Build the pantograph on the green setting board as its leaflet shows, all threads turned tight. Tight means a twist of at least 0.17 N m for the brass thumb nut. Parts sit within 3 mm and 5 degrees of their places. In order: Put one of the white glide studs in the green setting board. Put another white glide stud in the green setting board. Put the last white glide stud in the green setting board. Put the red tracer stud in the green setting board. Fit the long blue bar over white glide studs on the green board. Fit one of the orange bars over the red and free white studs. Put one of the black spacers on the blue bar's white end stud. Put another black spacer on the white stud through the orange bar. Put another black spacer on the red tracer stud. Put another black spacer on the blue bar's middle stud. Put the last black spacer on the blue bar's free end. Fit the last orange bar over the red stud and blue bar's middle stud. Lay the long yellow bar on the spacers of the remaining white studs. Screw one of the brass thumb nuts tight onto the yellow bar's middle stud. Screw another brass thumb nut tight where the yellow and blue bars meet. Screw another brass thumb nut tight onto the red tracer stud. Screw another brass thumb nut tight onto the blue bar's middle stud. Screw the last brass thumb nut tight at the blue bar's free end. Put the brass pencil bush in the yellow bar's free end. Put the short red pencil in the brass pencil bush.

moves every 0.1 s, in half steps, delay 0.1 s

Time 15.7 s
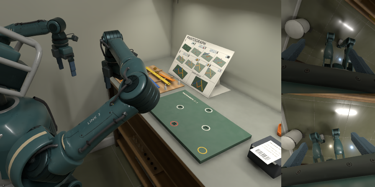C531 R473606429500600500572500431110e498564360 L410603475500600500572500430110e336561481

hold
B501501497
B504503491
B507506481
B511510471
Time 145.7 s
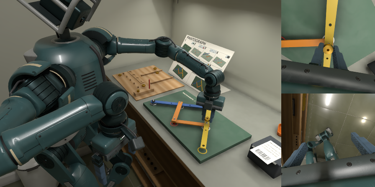C531 R483612344500600501443500418110e422566300 L573652437500600500587500451024e526580494

hold
hold
L500502500
L500506500
L500510500
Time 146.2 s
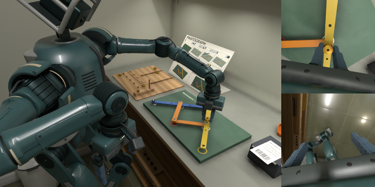C531 R483612344500600501443500418110e422566300 L573652437500600500587500451024e526580494

L502512500
L502510500
L500510500
L500508500
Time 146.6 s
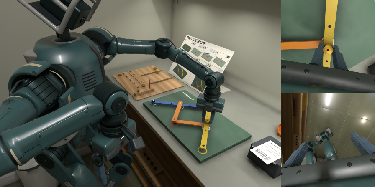C531 R483612344500600501443500418110e422566300 L574655437500600500587500451024e526581493

hold
hold
L500502500500548500500e500496500
L500502500500596500500
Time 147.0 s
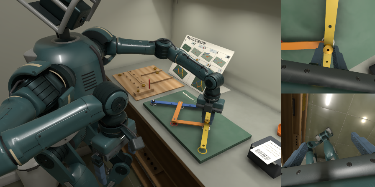C531 R483612344500600501443500418110e422566300 L573655437500600500585500447024e526582493

L500502500500614500500
L500502500500616500500e500500500
L500502500500618500500
L500502500500616500500
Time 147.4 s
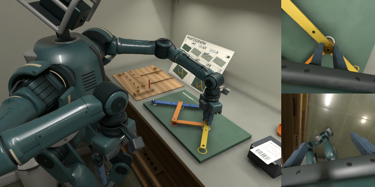C531 R483612344500600501443500418110e422566300 L573655437500600500515500401024e526582493

L500502500500616500500e500502500
L500502500500616500500
L500502500500616500500e500500500
L500502500500616500500
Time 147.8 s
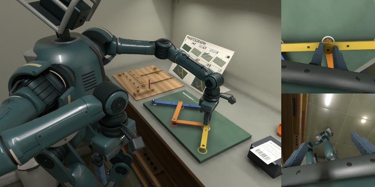C531 R483612344500600501443500418110e422566300 L573655437500600500425500433024e526582493

L500502500500616500500e500498498
L500502500500616500500
L500502500500616500500
L500502500500616500500
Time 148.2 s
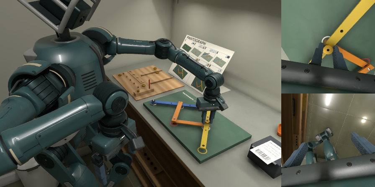C531 R483612344500600501443500418110e422566300 L573655437500600500401500515024e526583493

L500502500500616500500e500498500
L500502500500616500500
L500502500500616500500
L500502500500614500500e500500500
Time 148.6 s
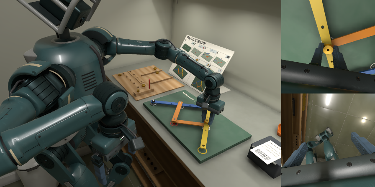C531 R483612344500600501443500418110e422566300 L573655437500600500440500580024e526583493

L500502500500616500500
L500502500500618500500
L500502500500616500500e500500500
L502502502500610500500
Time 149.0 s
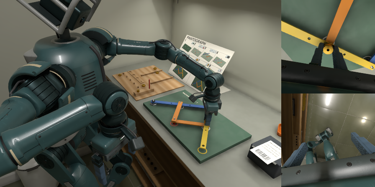C531 R483612344500600501443500418110e422566300 L573655437500600500523500597024e526583493

L502502500500568500500
hold
hold
L500502500500500500500
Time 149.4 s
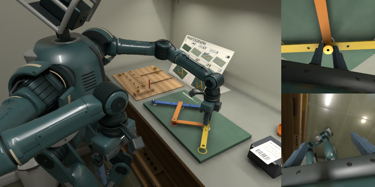C531 R483612344500600501443500418110e422566300 L573655437499600500560500580024e526583493

hold
L500502500500500500510
L502502500500498500509
L502500500
hold
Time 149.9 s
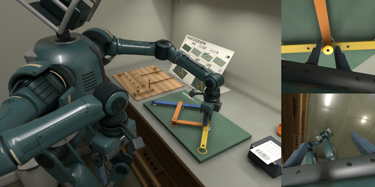C531 R483612344500600501443500418110e422566300 L573656437499600500560500580033e526583493

L500498500500492500500
L500500500500452500500e500494500
L500500500500408500500
L500498500500388500500
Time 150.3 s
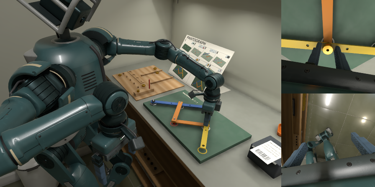C531 R483612344500600501443500418110e422566300 L573656437499600500538500592033e526583493

L500500500500384500500e500498500
L500500500500384500500
L500500500500384500500
L500500500500384500500e500498502
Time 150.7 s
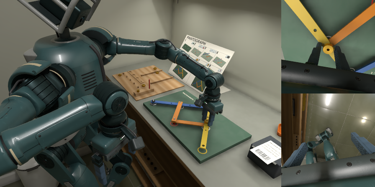C531 R483612344500600501443500418110e422566300 L573655437500600500453500589033e526583493

L500500500500384500500
L500498500502386500500
L500500500502386500500e501496494
L500500498500382500500
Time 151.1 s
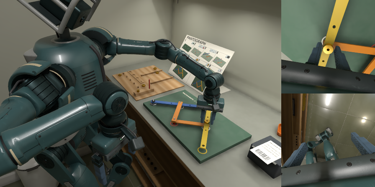C531 R483612344500600501443500418110e422566300 L573655437500600500402500520033e526583493

L500500500498384500500
L500502502500384500500e500498502
L500500500500386500500
L500498498500382500500
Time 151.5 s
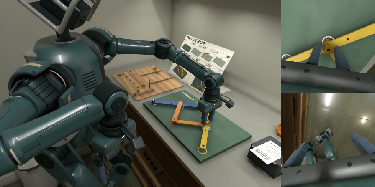C531 R483612344500600501443500418110e422566300 L574656437500600500421500438033e526582493

L500500500500382502500e501496496
L500500502500386502500
L500498500500386500500
L498500500500384500500
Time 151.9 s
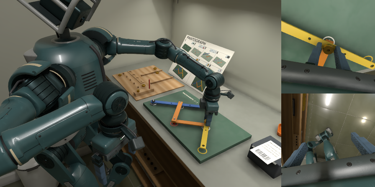C531 R483612344500600501443500418110e422566300 L574655437499600500498500400033e526582493

L500500500500382500500e500498502
L500500500500382500500
L500500500500384500500e500492500
L500500500500384500500
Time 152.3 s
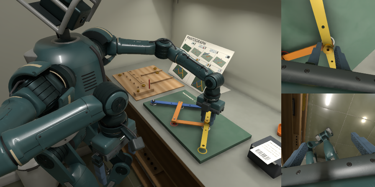C531 R483612344500600501443500418110e422566300 L573655437500600500583500444033e526581493

L500500500500384500500
L500500500500384500500
L500500500500394500467e500492500
L500500500500434500500
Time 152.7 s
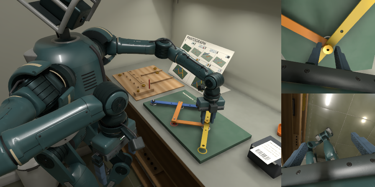C531 R483612344500600501443500418110e422566300 L573655437500600500599500516033e526582493

L500500500500476500500
L500500500
L500500500500508500500
L500500500500550500500
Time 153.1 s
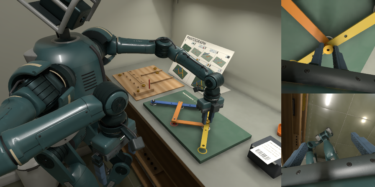C531 R483612344500600501443500418110e422566300 L573655437500600500594500535023e526580493

L500500500500592500500
L500500500500612500500
L500500500500614500500e500498500
L500500500500614500500
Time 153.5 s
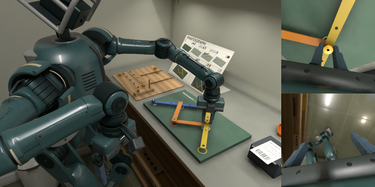C531 R483612344500600501443500418110e422566300 L573655437500600500595500468023e526582493

L500500500500616500500
L500500500500618500500e500500500
L500500500500618500500
L500500500500616500500
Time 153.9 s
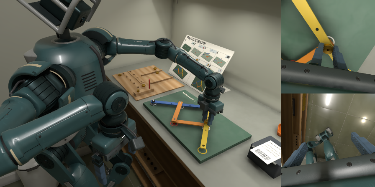C531 R483612344500600501443500418110e422566300 L573655437500600500536500407023e526582493

L500500500500616500500e500500498
L500500502500616500500
L500500500500616500500
L500500500500618500500e500500498
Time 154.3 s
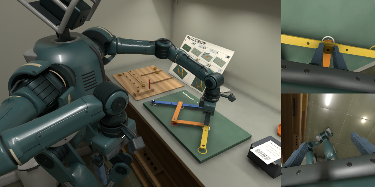C531 R483612344500600501443500418110e422566300 L573655437499600499451499413023e526582493

L500500500500616498500
L500500500500616498500
L500500500500616500500e500500498
L502500500500614500500
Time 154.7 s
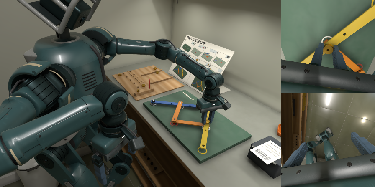C531 R483612344500600501443500418110e422566300 L573655437500600500401500483023e526583493

L502500500500616500500
L500500500500616498500e502498498
L500500500500616498500
L500500500500616500500
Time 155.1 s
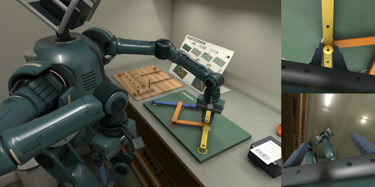C531 R483612344500600501443500418110e422566300 L573655437500600500424500565023e526583493

L502500500500616500500e500500500
L502500500498618500500
L500500500498616500500
L500500500500614500500e500498498
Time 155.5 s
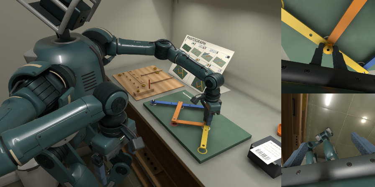C531 R483612344500600501443500418110e422566300 L573655437499600500502500600023e526583493

L500500500500608500500
L500500500500568500500
L500500500500524500500
hold
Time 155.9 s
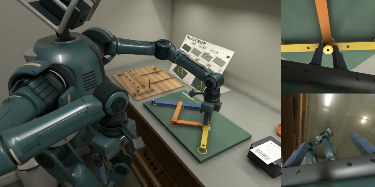C531 R483612344500600501443500418110e422566300 L573656437500600500560500580023e526583493

hold
L500500500500500500510
hold
hold
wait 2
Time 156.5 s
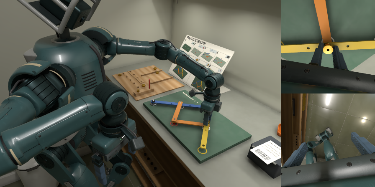C531 R483612344500600501443500418110e422566300 L573656437499600500560500580028e526583493

hold
L500500500500492500500
L500500500500450500500
L500500500500408500500e500496502
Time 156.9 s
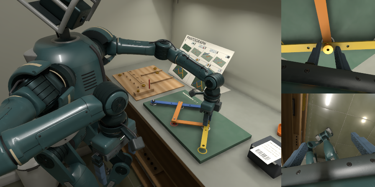C531 R483612344500600501443500418110e422566300 L573655437499600500558500581033e526583493

L500500500500388500500
L500500500500382500500
L500500500500382500500e500496500
L500500500500386500500
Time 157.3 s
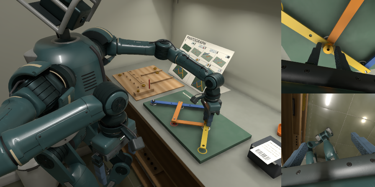C531 R483612344500600501443500418110e422566300 L573655437499600500484500599033e526583493

L500500500500384500500
L500502500500384500500e500498500
L500500500500382500500
L500498500500386500500
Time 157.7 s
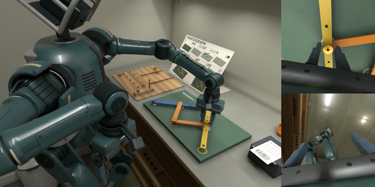C531 R483612344500600501443500418110e422566300 L574656437500600500409500541033e526582493

L500500502502384502500e498498500
L500500500500384502500
L500500498500384500500
L500502500500384500500e500496500
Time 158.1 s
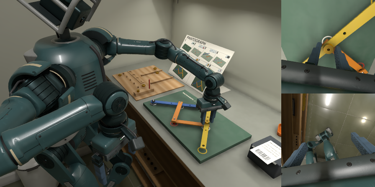C531 R483612344500600501443500418110e422566300 L574655437500600500406499466033e526582493

L500500500500386500500
L500498500500384500500
L498500500500384500500e503498496
L500502502500382500500
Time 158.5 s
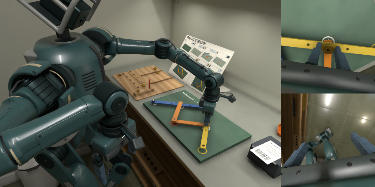C531 R483612344500600501443500418110e422566300 L573655437500600500476500403033e526582493

L500500500500384500500
L500500500500384500500e500498500
L500500500500384500500
L500500500500384500500
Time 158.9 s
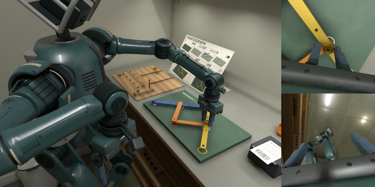C531 R483612344500600501443500418110e422566300 L573656437500600500551500414033e526582493

L500500500500384500500e500494498
L500500500500384500500
L500498498500384500500
L500500500500392500466
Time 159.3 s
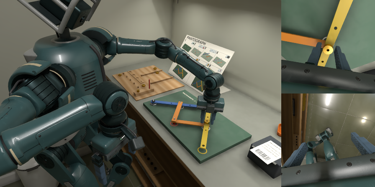C531 R483612344500600501443500418110e422566300 L573656437500600500600500495033e526581492

L500500500500434500500e500496500
L500500500500476500500
hold
L500500500500508500500
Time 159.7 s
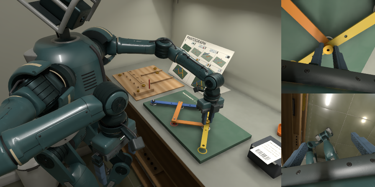C531 R483612344500600501443500418110e422566300 L573656437500600500593500536024e526581492

L500500500500550500500
L500500500498592500500
L500500500498612500500e502498500
L500500500500616500500
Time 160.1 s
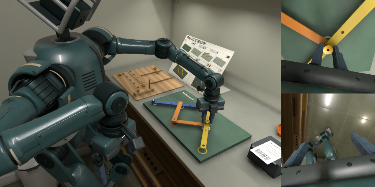C531 R483612344500600501443500418110e422566300 L573656437500600500600500501023e526582493

L500500500500616500500
L500500500500618500500
L500500500500618500500e500500500
L500500500500616500500
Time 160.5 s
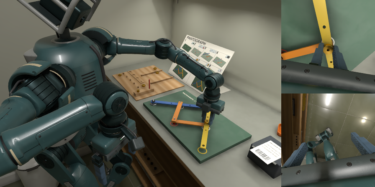C531 R483612344500600501443500418110e422566300 L573656437500600500564500423023e526582493

L500500500500616500500
L500500500500616500500e500498498
L500500500500616500500
L500500500500616500500
